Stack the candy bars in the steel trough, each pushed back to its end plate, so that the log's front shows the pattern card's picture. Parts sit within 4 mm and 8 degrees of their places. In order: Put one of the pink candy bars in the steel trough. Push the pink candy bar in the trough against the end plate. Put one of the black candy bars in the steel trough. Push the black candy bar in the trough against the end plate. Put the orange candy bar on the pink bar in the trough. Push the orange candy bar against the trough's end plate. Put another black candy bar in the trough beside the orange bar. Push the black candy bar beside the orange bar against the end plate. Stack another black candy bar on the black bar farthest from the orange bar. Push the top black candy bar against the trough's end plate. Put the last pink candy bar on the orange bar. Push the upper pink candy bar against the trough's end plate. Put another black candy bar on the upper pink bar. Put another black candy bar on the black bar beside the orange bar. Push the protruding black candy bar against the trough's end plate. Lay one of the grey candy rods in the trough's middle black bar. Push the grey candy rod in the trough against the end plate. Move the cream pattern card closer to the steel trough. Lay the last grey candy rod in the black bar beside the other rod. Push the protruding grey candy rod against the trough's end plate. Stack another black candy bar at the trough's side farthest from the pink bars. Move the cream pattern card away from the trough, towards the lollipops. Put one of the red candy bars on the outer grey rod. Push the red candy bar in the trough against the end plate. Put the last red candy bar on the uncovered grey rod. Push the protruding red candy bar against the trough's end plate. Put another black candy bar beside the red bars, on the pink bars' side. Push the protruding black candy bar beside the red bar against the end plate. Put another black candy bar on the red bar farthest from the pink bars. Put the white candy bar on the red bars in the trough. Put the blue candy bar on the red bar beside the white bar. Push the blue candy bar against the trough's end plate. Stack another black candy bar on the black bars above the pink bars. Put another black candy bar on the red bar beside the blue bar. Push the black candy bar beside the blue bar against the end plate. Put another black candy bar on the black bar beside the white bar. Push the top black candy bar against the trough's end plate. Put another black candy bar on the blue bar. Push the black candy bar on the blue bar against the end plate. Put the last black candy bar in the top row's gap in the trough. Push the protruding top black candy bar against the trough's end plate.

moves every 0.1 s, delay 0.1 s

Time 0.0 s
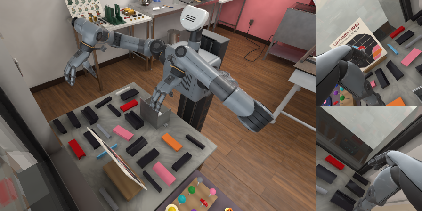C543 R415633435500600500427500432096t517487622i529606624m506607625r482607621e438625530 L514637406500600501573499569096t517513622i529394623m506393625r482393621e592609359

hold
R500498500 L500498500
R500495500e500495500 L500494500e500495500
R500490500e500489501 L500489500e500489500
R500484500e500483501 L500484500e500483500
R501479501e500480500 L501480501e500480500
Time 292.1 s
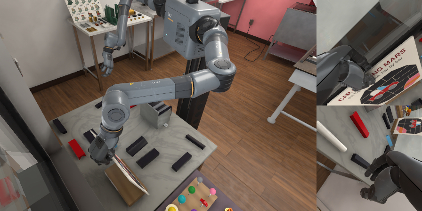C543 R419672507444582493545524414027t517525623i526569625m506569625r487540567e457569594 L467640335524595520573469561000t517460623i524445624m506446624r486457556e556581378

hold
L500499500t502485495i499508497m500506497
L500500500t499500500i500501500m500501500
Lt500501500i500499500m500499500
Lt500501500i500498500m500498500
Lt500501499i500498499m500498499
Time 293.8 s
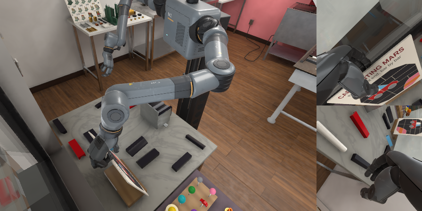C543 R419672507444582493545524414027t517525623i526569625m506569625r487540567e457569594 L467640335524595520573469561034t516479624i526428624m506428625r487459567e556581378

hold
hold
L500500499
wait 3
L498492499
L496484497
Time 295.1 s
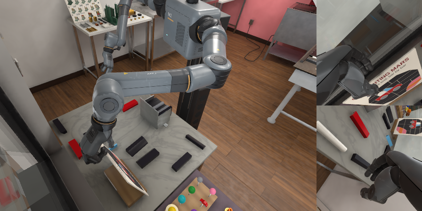C543 R419672507444582493545524414027t517525623i526569625m506569625r487540567e457569594 L464627332524595520573469561034t516479624i526428624m506428625r487459567e552578378

hold
hold
hold
R497499501499504499500t500495500i501505500m500506500 L497495509500502503500i500499500
R494498503499508498500t500489500i501511500m500511500 L493490520501505505500e512494498
R492497505498511497500i501510500 L490486528502508507500
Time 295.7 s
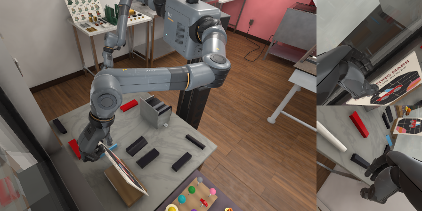C543 R419672507444583494543523413029t517524623i526570625m506570625r487540567e457570595 L463624333523595520574470560034t516479624i526428624m506428625r487459567e551577378

R490496505497513496500 L489483533503509508500
R487495505497515495500 L488482539503510509500
R485493504497517495500 L488481542504511510500
R483492504496518496500 L490482542504511509500
R482490505495518496500 L491484540504509507500
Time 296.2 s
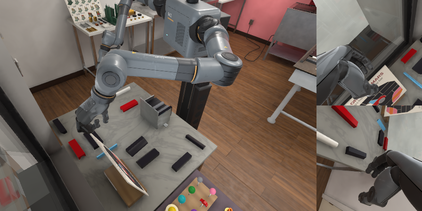C543 R413670510450587504520516403049t517514623i527580625m506579625r487540567e458571596 L456615352511597521588481544035t516479624i526427624m506428625r487459567e559574377

R480488506495517496500 L494488534504506505500
R478487506495517497500 L496491528503505504500
R477485505495518497500 L498495516
R475483505495518497500
R472480505495517498500
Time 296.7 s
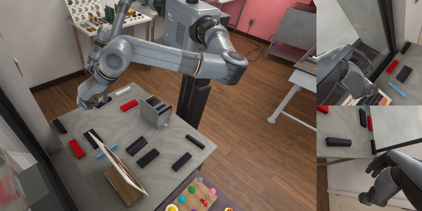C543 R401663514459591511487506401049t517514623i527580625m506580625r487540567e460571598 L453609369505597525593487533035t516479624i526427624m506428625r487459567e563574377

R471479506495517498500
R469479506495516499500
R471481506496515499500
R474483503496513499500
R478487501497510500500
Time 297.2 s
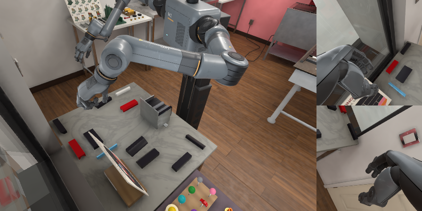C543 R385653517467593514457499410049t517514623i527580625m506580625r487540567e459569597 L453609369505597525593487533035t516479624i526427624m506428625r487459567e563574377

R487493501498505500500
hold
hold
hold
hold
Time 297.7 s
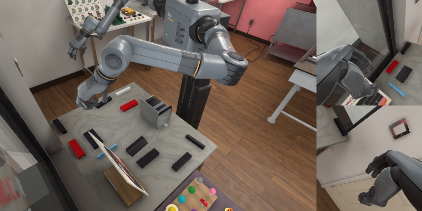C543 R379649517469594514448496414049t517514623i527580625m506580625r487540567e458569595 L453609369505597525593487533035t516479624i526427624m506428625r487459567e563574377

B500500501
B501500508
B502500522
R500500498 L501500499 B503500539
R501499496 L502501497 B504500553
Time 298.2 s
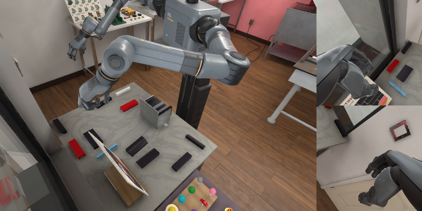C543 R379649513469594513451496413049t517514623i527580625m506580625r487540567e455569593 L456609367504597525593487535035t516479624i526427624m506428625r487459567e565574377

L503501496 B505500562
B505500568
R501500499 B505500571
B505500570
B505500565
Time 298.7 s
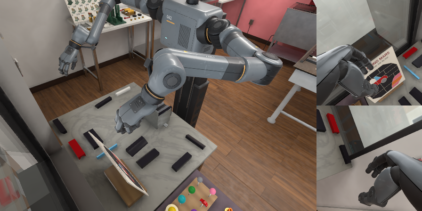C543 R381649469466594506473496404049t517514623i527580625m506580625r487540567e436569565 L491609344498597526582487556035t516479624i526427624m506428625r487459567e594573382

B505500556
B504500545
R499500501 B502500531
L498500501 B501500516
L498499503 B497500508
